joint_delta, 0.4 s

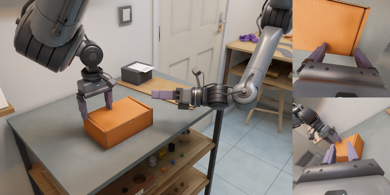R joints 6 35 -94 83 68 10 -110, 326 -108 130, 90 44 -7, 35 -79 -49, 36. L joints 39 7 -55 58 -72 -54 106, 466 49 85, 1 0 -100, 14 99 0, 88. Torso joints 707. Base. Camera -131 468 522, 58 -66 -48, -76 -65 -2

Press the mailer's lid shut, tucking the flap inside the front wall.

R507624594588407406788500 L501491496495486478517501 T499 B500500500
